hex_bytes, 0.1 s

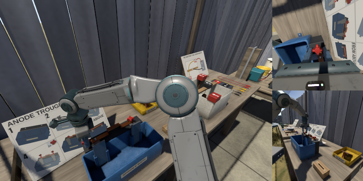R -224 499 365, 0 100 0, -46 0 89, 37. Base. Camera 657, 0 53 85, 100 0 0

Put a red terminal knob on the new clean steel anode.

7998137D8800800800C14800800800
